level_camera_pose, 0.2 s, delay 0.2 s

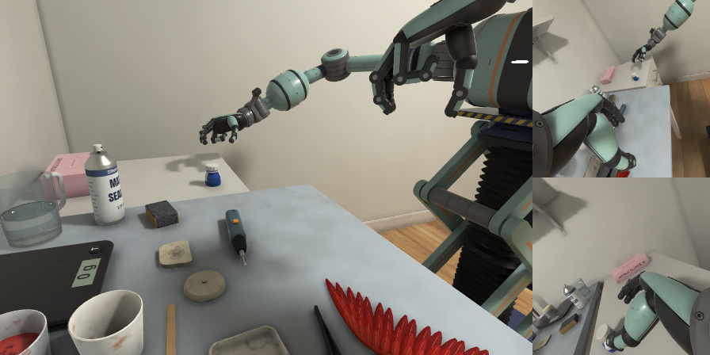R -139 195 870, -6 42 -91, -100 0 7, 63, tips 15 8 124, 24 85 126, 6 86 126, -10 41 65. L 201 43 404, 1 100 0, 87 -1 -50, 58, tips 15 -10 125, 23 -83 125, 6 -83 125, -10 -40 66. Camera 283, 0 34 94, 100 -1 0
R465549467494542409400500507063t500500500i500500500m500500500r500500500 L550511351501600500587499450058t500500500i500500500m500500500r500500500

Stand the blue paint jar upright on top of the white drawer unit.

done
